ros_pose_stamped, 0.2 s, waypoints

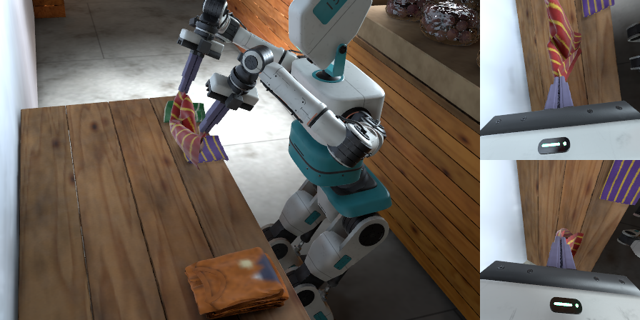R 519 -65 1140, 41 21 -89, -91 -1 -42, 2. L 516 182 1139, 40 -33 -85, -91 -1 -42, 2. Base. Camera 864 1447 1864, -29 -80 -53, -95 30 6
right_pose: {position: {x: 0.5192, y: -0.0646, z: 1.1402}, orientation: {x: -0.705, y: 0.668, z: -0.079, w: 0.224}}
right_gripper: {position: 0.0021}
left_pose: {position: {x: 0.5164, y: 0.1820, z: 1.1386}, orientation: {x: -0.657, y: 0.704, z: -0.267, w: 0.033}}
left_gripper: {position: 0.0020}
base: {forward: 0.0000, left: 0.0000, turn_left: 0.000}

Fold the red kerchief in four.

right_pose: {position: {x: 0.5193, y: -0.0638, z: 1.1403}, orientation: {x: -0.705, y: 0.668, z: -0.079, w: 0.224}}
right_gripper: {position: 0.0033}
left_pose: {position: {x: 0.5163, y: 0.1825, z: 1.1382}, orientation: {x: -0.658, y: 0.703, z: -0.268, w: 0.033}}
left_gripper: {position: 0.0033}
